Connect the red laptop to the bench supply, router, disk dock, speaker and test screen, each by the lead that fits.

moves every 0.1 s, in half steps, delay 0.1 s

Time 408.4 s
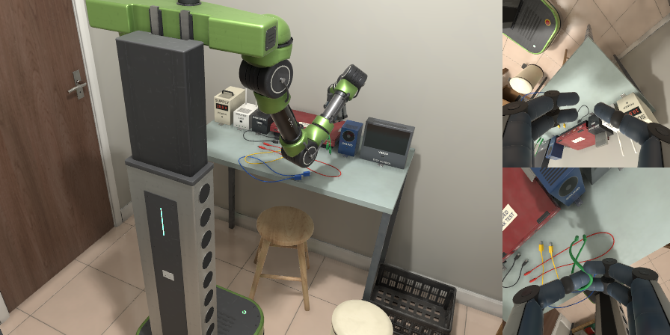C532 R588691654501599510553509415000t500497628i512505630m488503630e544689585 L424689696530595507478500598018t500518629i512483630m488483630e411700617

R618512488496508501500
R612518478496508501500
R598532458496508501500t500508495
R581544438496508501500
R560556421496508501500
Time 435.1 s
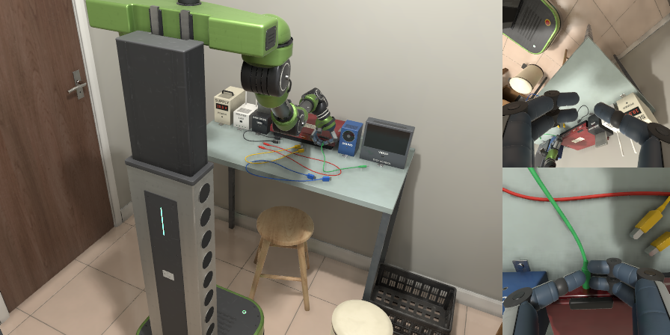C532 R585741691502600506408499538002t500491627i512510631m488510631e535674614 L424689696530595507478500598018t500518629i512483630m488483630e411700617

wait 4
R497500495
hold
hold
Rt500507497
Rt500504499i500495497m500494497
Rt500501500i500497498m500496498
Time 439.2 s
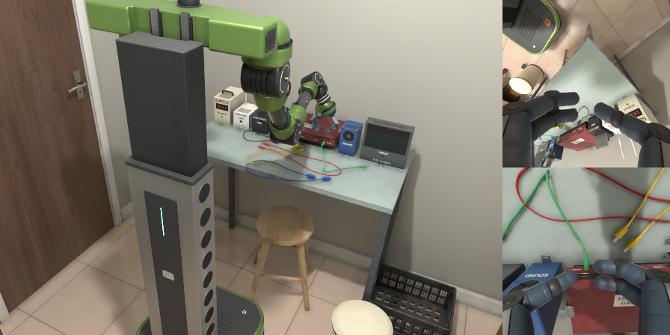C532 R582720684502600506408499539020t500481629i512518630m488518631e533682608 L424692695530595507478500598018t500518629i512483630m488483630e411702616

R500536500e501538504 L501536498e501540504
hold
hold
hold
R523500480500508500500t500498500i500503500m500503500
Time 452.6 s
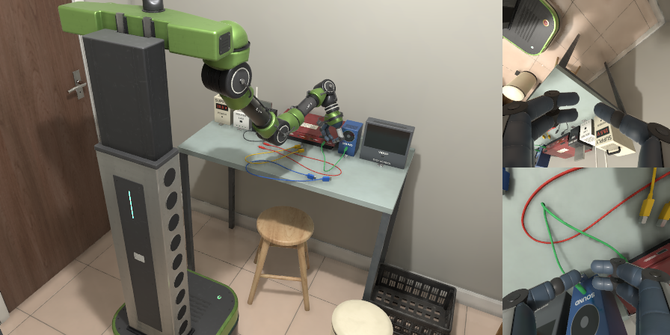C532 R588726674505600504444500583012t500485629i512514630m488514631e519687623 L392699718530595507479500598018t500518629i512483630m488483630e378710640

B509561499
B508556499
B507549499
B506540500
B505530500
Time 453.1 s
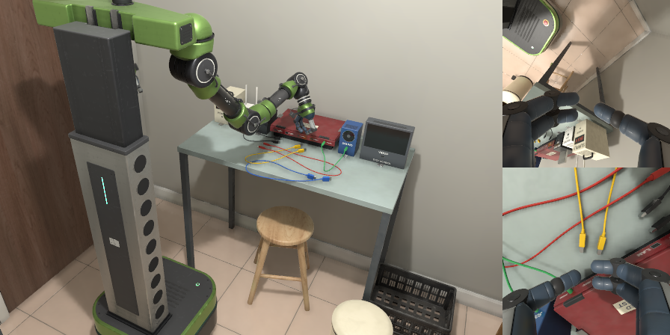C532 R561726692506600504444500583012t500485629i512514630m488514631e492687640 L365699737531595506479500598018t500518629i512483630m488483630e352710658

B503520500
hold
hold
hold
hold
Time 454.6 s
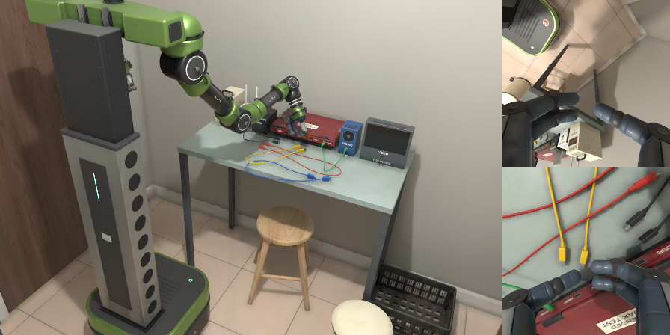C532 R554732697505600504444500583012t500485629i512514630m488514631e484688645 L358699742530595506479500598018t500518629i512483630m488483630e345710663

R499524496
R499506497
hold
hold
R494516506488498492500
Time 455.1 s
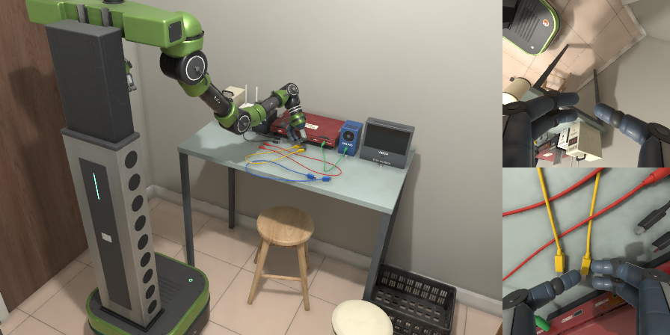C532 R555741696506600504445500583012t500485629i512514630m488514631e484689644 L358699742530595506479500598018t500518629i512483630m488483630e345710663

R487534515474496483500
R487540515466496476500
R491530508466498476500
R496516501478498484500
R497510497488498492500
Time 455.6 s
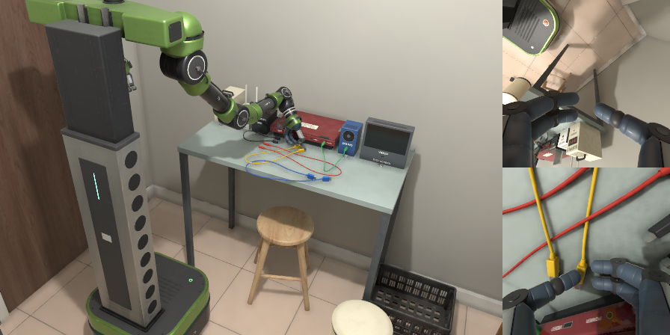C532 R554746698517598487445520581012t500485629i512514630m488514631e482685650 L358699742530595506479500598018t500518629i512483630m488483630e345710663

R501510490
R503510484500500500500t500500501
R504510482
R504510482t500500502
R504512482
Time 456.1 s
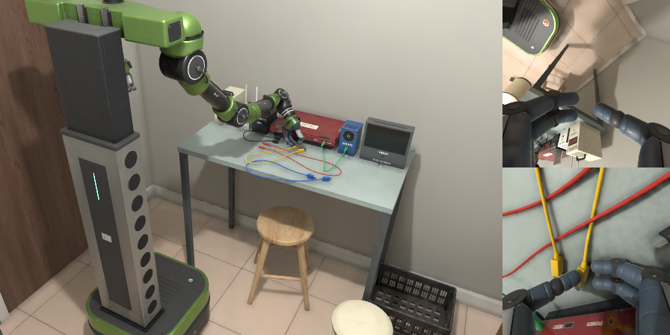C532 R554746696521596482445527579012t500485628i512514630m488514631e482685651 L358699742530595506479500598018t500518629i512483630m488483630e345710663

R503512484
R502510486506500506500t500501501
R502510488513500511500
R502508488524500516500
R501508490531500521500t500501500
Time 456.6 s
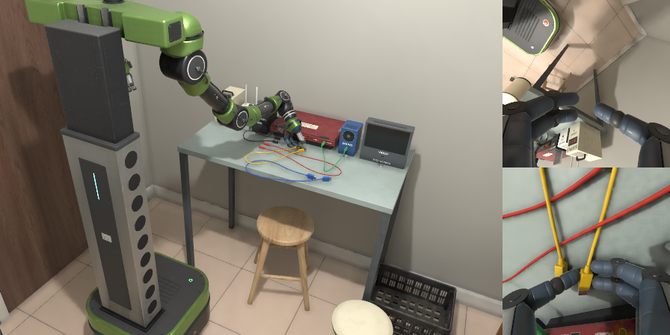C532 R555748694519597484444524580013t500484630i512514630m488514631e482687648 L358699742530595506479500598018t500518629i512483630m488483630e345710663

R501508492524500516500t500501499i500500501
R500508494
R499508496505500504500
Ri500500502
Rt500503498i500498500m500497499
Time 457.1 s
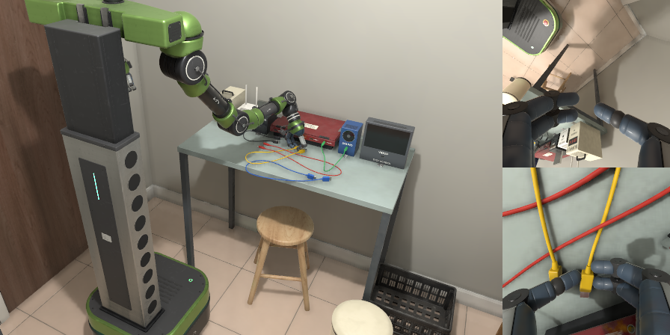C532 R555749693510600499443506582012t500486629i512514630m488514631e483690643 L358699742530595506479500598018t500518629i512483630m488483630e345710663

Rt500507496i500496498m500495497
Rt500510494i500494497m500493496
hold
R497500497
R497492497t500507496i500495499
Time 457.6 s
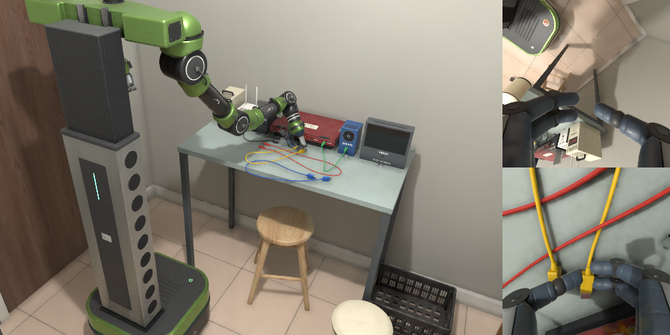C532 R555749693509600499443506582008t500488627i512513628m488513630e483690643 L358699742530595506479500598018t500518629i512483630m488483630e345710663

R497484497
R499476497
R499470497
R499468497
R499466497
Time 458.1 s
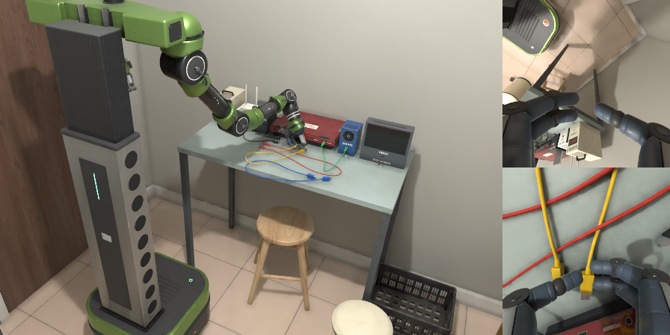C532 R555747693509600499443506582008t500488627i512513629m488513630e482690643 L358699742530595506479500598018t500518629i512483630m488483630e345710663

R501466498
R501470498
hold
hold
R498496499
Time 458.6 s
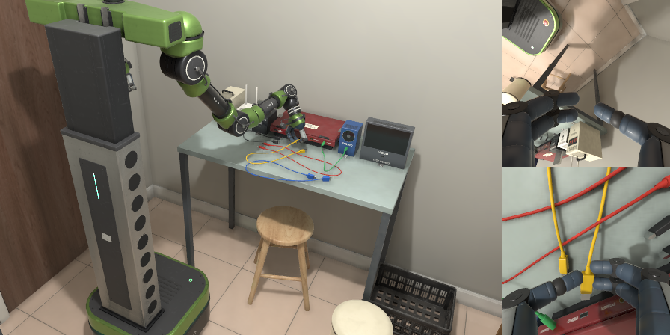C532 R555740693509600500443506582008t500488627i512513629m488513630e483690643 L358699742530595506479500598018t500518629i512483630m488483630e345710663

hold
hold
hold
R499498497
R491488503502498501500
R477470511501492503500
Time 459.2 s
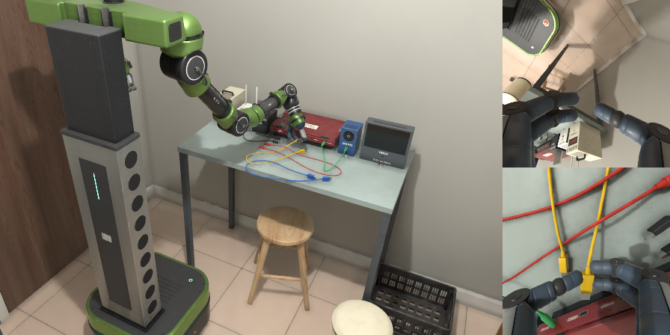C532 R555740693509600499443506582008t500488627i512513629m488513630e483690643 L358699742530595506479500598018t500518629i512483630m488483630e345710663

R453460527503484503500
R427460543503480503500
R407472554503476505500
R394484560504474506500
R390492559504472506500
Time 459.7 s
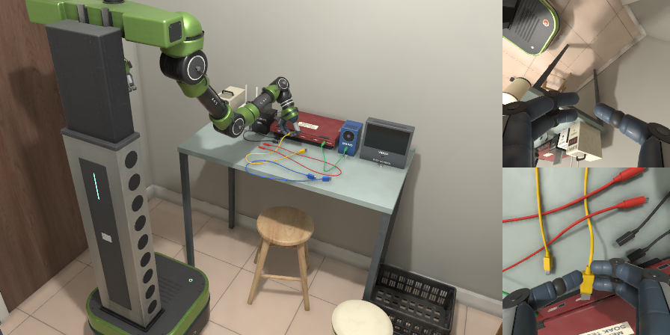C532 R546734698507600502436503577008t500488627i512513629m488513630e477692644 L358699742530595506479500598018t500518629i512483630m488483630e345710663

R386496553504472506500
R385494549504474506500
R383496543504474508500
R381496541504474508500
R378498538502474507500
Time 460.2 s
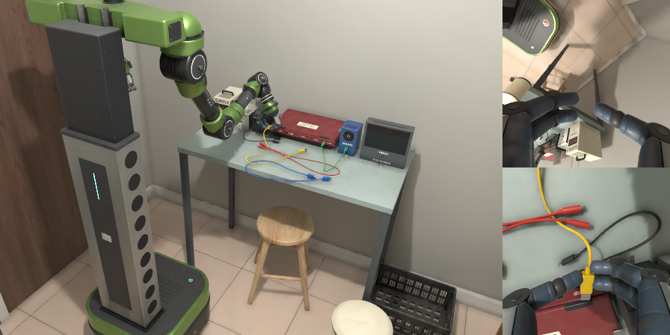C532 R520732712502600506421498561008t500488627i512513629m488513630e467696644 L358699742530595506479500598018t500518629i512483630m488483630e345710663

R377500533502474507500
R378500531502472507500
R377504527502472507500
R379508530502472507500
R400522536502474507500
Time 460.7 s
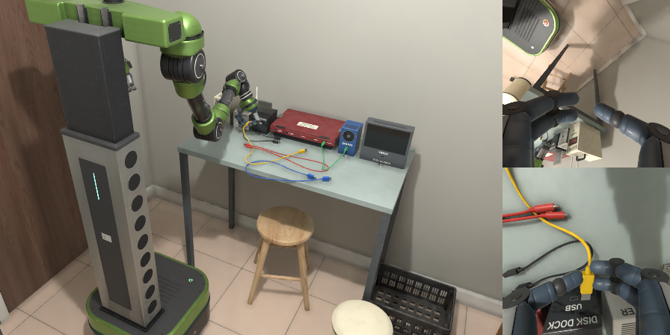C532 R494733719497600507410494544008t500488627i512513629m488513630e456699643 L358699742530595506479500598018t500518629i512483630m488483630e345710663

R439542551502476507500
R479548558502480507500
R505536554503486505500
R514518540
hold
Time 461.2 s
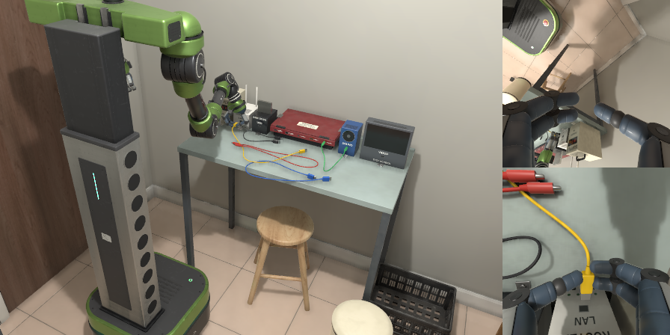C532 R481740730491599507405490528008t500488627i512513629m488513630e453697647 L358699742530595506479500598018t500518629i512483630m488483630e345710663

R504500506
R500498500500500500500
hold
hold
hold
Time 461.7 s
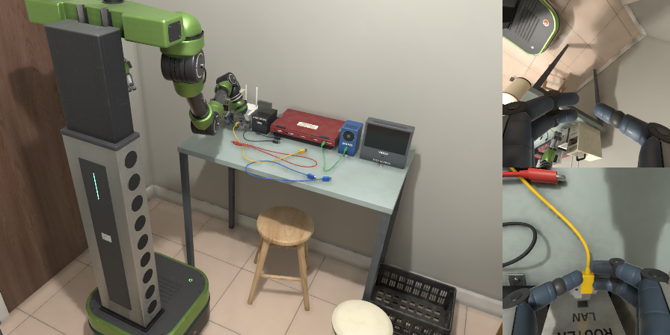C532 R483741733491599507404489527008t500488627i512513629m488513630e454695650 L358699742530595506479500598018t500518629i512483630m488483630e345710663

hold
hold
hold
hold
hold
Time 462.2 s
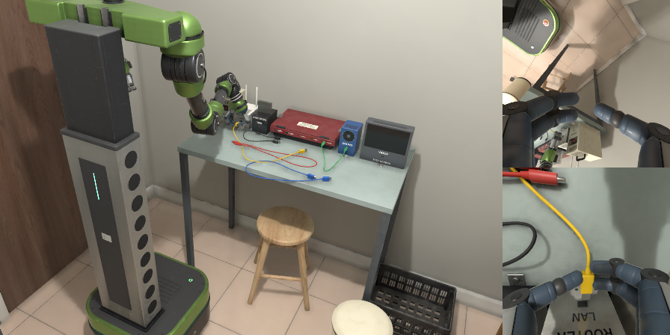C532 R483741733491599507404489527008t500488627i512513629m488513630e454695650 L358699742530595506479500598018t500518629i512483630m488483630e345710663

hold
hold
R506498502
R509498505502502501500
R510498508
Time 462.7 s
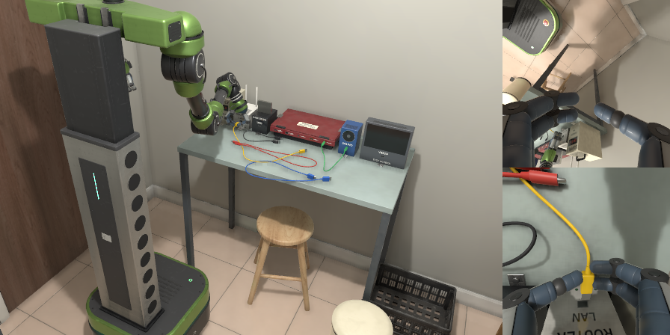C532 R483741733491599507404489527008t500488627i512513629m488513630e454695650 L358699742530595506479500598018t500518629i512483630m488483630e345710663

R508500509
R506500508
R506500508
R505498510
R506496513
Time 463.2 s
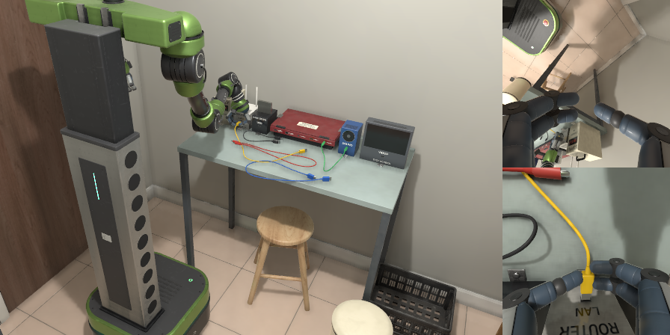C532 R485741735490599508405489528008t500488627i512513629m488513630e455694652 L358699742530595506479500598018t500518629i512483630m488483630e345710663

R508498513
R508498513
R507498511
hold
hold
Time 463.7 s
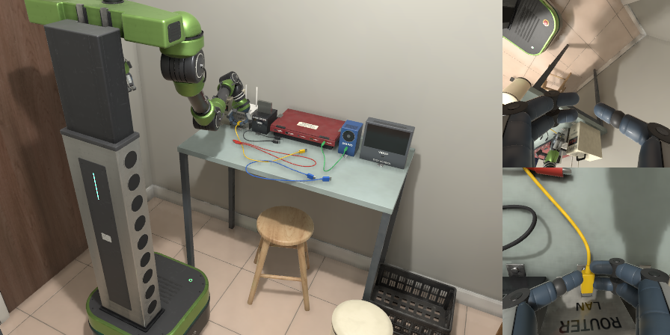C532 R486741737490599507405489528008t500488627i512513629m488514630e456692654 L358699742530595506479500598018t500518629i512483630m488483630e345710663

hold
hold
hold
Rt500512493i500491496m500489495
Rt500517488i500487493m500485492
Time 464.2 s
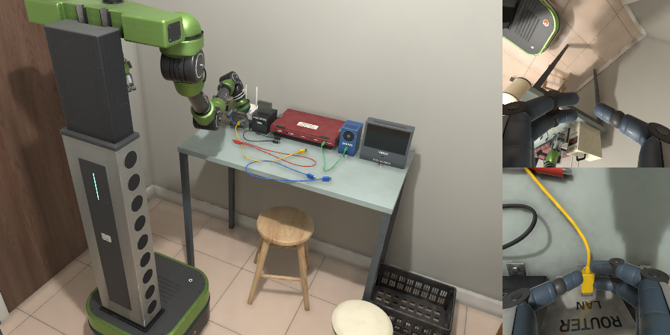C532 R486741737490599508405489528008t500488627i512513629m488514630e456692654 L358699742530595506479500598018t500518629i512483630m488483630e345710663

R506498513i500486493m500484492
R509498518
R511496523t500516488m500484491
R511496525
R508498520
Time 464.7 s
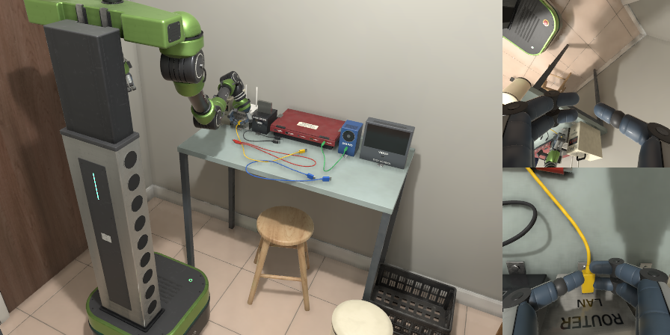C532 R486741738490599508405488528006t500490627i512512629m488514630e456691655 L358699742530595507479500598018t500518629i512483630m488483630e345710663

hold
R505496510
R501496503
R499496497
R497498495
